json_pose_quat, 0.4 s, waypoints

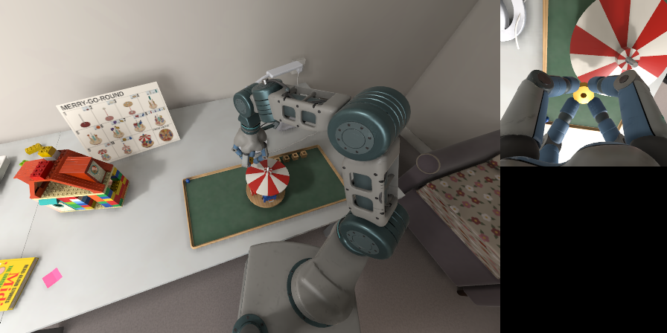R 446 234 949, 2 1 -100, -99 16 -1, 24, tips 0 -21 157, 21 0 157, 0 22 157, -22 0 157. Base. Head 8 55. Camera 12 173 1526, 57 8 -82, 14 -99 0
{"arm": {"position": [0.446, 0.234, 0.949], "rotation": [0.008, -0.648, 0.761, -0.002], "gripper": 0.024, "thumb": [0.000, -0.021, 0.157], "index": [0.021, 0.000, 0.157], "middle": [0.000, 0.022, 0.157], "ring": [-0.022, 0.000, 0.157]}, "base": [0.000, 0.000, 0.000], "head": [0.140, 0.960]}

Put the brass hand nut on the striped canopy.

{"arm": {"position": [0.424, 0.165, 0.981], "rotation": [0.004, -0.672, 0.741, 0.000], "gripper": 0.010, "thumb": [0.000, -0.013, 0.154], "index": [0.011, 0.000, 0.152], "middle": [0.000, 0.010, 0.152], "ring": [-0.012, 0.000, 0.152]}, "head": [0.135, 0.959]}
